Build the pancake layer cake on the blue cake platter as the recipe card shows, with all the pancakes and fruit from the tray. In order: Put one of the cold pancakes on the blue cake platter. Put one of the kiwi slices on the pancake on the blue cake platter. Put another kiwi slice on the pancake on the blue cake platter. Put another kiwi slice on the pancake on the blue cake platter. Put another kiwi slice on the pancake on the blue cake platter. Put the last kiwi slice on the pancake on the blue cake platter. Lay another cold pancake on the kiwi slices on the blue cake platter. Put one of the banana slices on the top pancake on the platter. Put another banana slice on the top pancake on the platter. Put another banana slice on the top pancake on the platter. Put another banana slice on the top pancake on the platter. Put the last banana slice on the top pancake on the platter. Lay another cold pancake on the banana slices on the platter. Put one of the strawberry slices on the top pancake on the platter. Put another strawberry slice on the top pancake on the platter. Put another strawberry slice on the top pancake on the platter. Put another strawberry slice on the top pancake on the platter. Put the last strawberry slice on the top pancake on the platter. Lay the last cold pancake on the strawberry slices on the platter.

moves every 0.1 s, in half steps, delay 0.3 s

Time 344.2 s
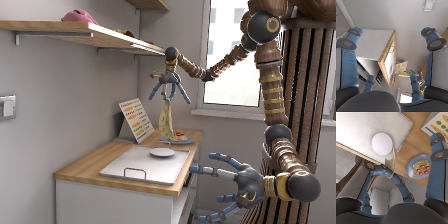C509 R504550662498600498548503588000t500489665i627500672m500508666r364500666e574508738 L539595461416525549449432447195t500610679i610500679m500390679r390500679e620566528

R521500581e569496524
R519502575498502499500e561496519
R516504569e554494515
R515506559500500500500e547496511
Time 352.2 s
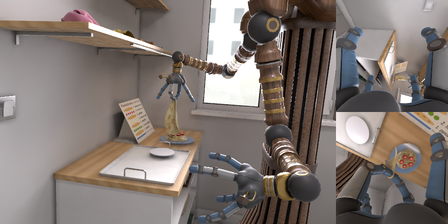C509 R514553707497600494548507587000t500489665i627500672m500508666r364500666e611501752 L539595461416525549449432447195t500610679i610500679m500390679r390500679e620566528

hold
hold
hold
hold
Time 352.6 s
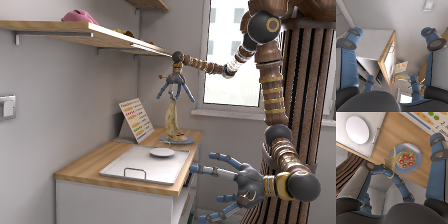C509 R514553707497600494548507587000t500489665i627500672m500508666r364500666e611501752 L539595461416525549449432447195t500610679i610500679m500390679r390500679e620566528

hold
hold
hold
hold
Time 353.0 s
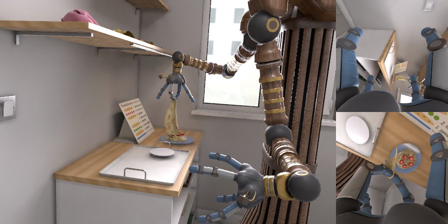C509 R514553707497600494548507587000t500489665i627500672m500508666r364500666e611501752 L539595461416525549449432447195t500610679i610500679m500390679r390500679e620566528

hold
hold
R498498499
R495498501
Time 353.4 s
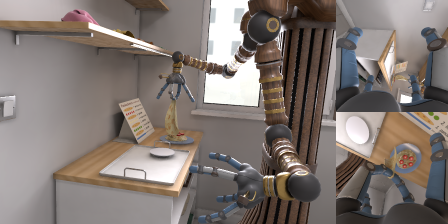C509 R514553707497600494548507587000t500489665i627500672m500508666r364500666e611501752 L539595461416525549449432447195t500610679i610500679m500390679r390500679e620566528

R492496502
R492496502499500502500
R495498501
R496500502
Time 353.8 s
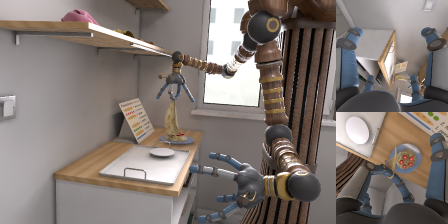C509 R513553707497600494548507587000t500489665i627500672m500508666r364500666e610501752 L539595461416525549449432447195t500610679i610500679m500390679r390500679e620566528

R497514505
R502530513499500502500e512512495
R510534522497500501500e529512498
R518528533e535508499
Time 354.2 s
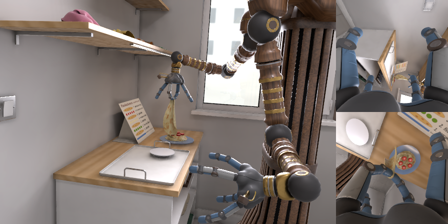C509 R512553708496600493548508587000t500489665i627500672m500508666r364500666e609501752 L539595461416525549449432447195t500610679i610500679m500390679r390500679e620566528

R523524541499500502500e539506500
R524522543
R525520542499500502500
R522518538497500501500
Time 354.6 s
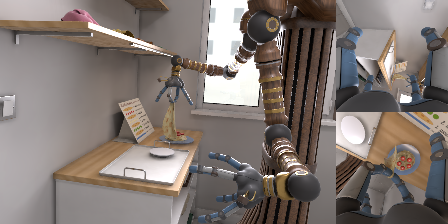C509 R513560713496600492548509587000t500489665i627500672m500508666r364500666e614503751 L539595461416525549449432447195t500610679i610500679m500390679r390500679e620566528

R520518537497502501500
R520520537499502502500
R518524533499500502500e527502497
R517526531
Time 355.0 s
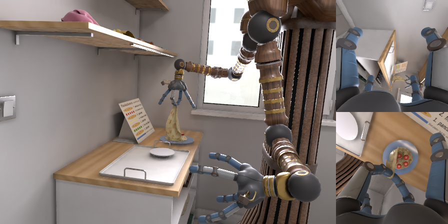C509 R518565723495599490548511587000t500489665i627500672m500508666r364500666e623505751 L539595461416525549449432447195t500610679i610500679m500390679r390500679e620566528

R516530525499500502500
R515534522
R511538520
R511542518500500500500
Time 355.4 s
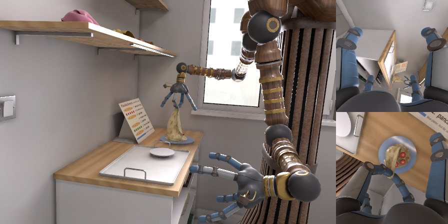C509 R521571731494599489548513587000t500489665i627500672m500508666r364500666e629506750 L540595461416525549449432447195t500610679i610500679m500390679r390500679e620566528

R510546515e509514492
R511548513e509512492
R511550513e508516491
R509552512e504520489
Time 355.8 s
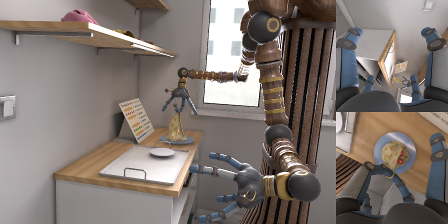C509 R524580736494599488548514586000t500489665i627500672m500508666r364500666e632510747 L539595461416525549449432447195t500610679i610500679m500390679r390500679e620566528

R507552511e504520489
R506550513e502518488
R509550512e502518488
R508548509e502518488
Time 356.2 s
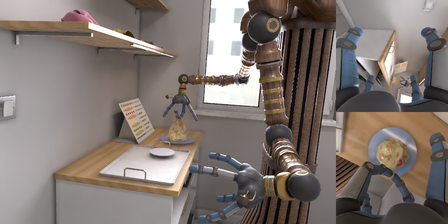C509 R526591739494599487548514586000t500489665i627500672m500508666r364500666e634513745 L539595461416525549449432447195t500610679i610500679m500390679r390500679e620566528

R508544509e501516489
R507540511e500512491
R507536508e500512493
R505530507
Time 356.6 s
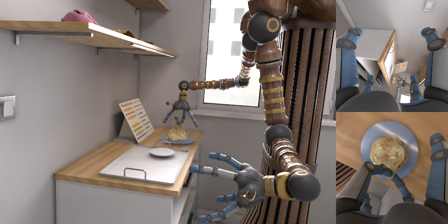C509 R527603742494599487548514586000t500489665i627500672m500508666r364500666e634517742 L539595461416525549449432447195t500610679i610500679m500390679r390500679e620566528

R506524506
R506520506
R503510502
hold
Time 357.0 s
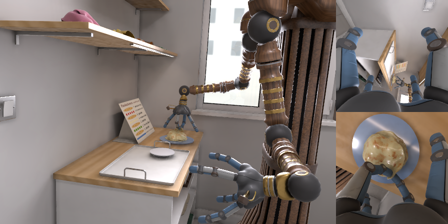C509 R528612744494599487548514586000t500489665i627500672m500508666r364500666e634520741 L539595461416525549449432447195t500610679i610500679m500390679r390500679e620566528

R502498497
hold
hold
R501500498t500504496i505500497m500495495r498500498
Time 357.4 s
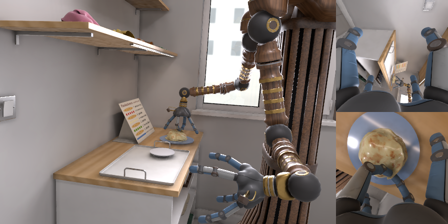C509 R529614745493599488548514586000t500489665i627500672m500508666r364500666e634521740 L539595461416525549449432447195t500610679i610500679m500390679r390500679e620566528

R502504501t500503497i513500491m500498496r493500494
R502504501t500496498i516500489m500506497r491500493
R503502502t500501499i515500489m500501498r491500493
R505500503t500495499m500507498
